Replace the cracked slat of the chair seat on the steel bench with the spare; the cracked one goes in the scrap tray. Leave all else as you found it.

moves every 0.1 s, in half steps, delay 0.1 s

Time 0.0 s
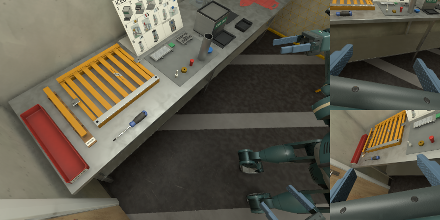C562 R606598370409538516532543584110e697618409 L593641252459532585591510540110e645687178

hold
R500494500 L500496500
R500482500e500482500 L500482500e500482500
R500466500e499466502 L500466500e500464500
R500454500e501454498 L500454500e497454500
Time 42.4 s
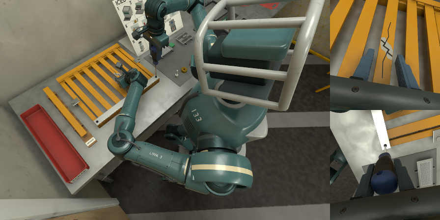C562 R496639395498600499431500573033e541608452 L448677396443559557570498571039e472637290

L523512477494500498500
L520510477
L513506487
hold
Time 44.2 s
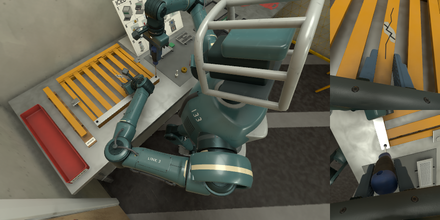C562 R496639395498600499431500573033e541608451 L456679387444561556570500571027e470638284

L502494501506500505500
L502496501505500504500
hold
hold
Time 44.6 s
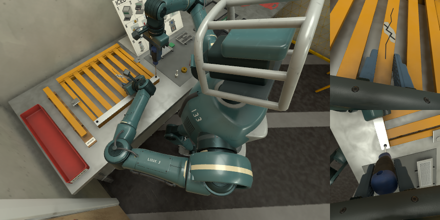C562 R496639395499600499431500573033e541608451 L456678387442559557570499571027e470639283

L496498505
L492498507
L487496513503500502500
L480496520
L472496527
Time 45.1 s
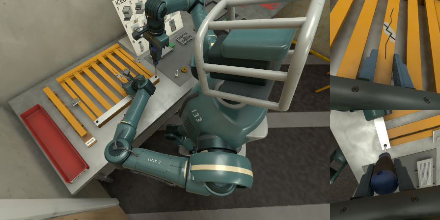C562 R496639395498600499431499573033e541608451 L456678388442558557570499571027e470639284

L466496532
L465494533
L470496530500500500500
L477496523
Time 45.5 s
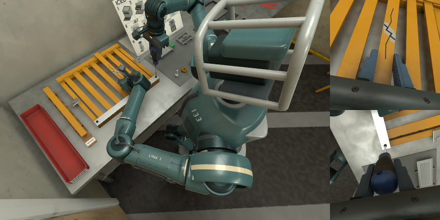C562 R496639395498600499431500573033e541608452 L449677394442557558570499571027e472638288

L485496513
hold
hold
L500500500
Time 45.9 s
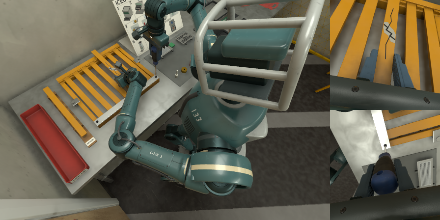C562 R496639395498600499431500573033e541608452 L446677397442557558570499571027e473638291

hold
L499496502
L499476502e498482503
L494454501e494466498
L484448488
